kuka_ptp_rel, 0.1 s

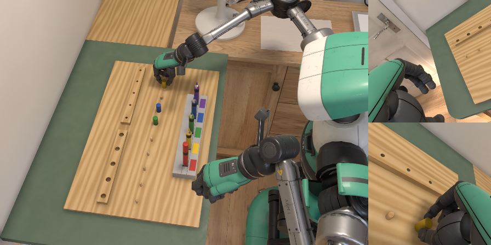R joints 130 61 -122 106 -117 56 -114, 612 -279 38, 4 0 -100, 99 -17 4, 5, tips 15 32 125, 15 60 127, 6 43 74, -10 40 66, -21 39 59. L joints 137 77 -71 132 97 -106 62, 381 248 280, 0 -1 -100, -99 -15 1, 42, tips 15 -18 124, 23 -75 125, 6 -75 125, -10 -40 66, -21 -39 59. Torso joints 150. Base. Camera 387 698 1121, 9 -59 -80, -99 -15 0

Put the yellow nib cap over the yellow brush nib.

R: PTP_REL {A1 0.60, A2 -0.04, A3 -0.25, A4 0.04, A5 0.42, A6 0.12, A7 -0.17}
R: GRIP(0.0)
R: SET_thumb({thumb_x 0.0, thumb_y 4.6, thumb_z -1.4})
R: SET_index({index_x 0.6, index_y -4.1, index_z -1.3})
R: SET_middle({middle_x 0.0, middle_y 0.0, middle_z -1.0})
R: SET_ring({ring_x 0.0, ring_y 0.0, ring_z -1.6})
R: SET_little({little_x -0.7, little_y 0.1, little_z -1.8})
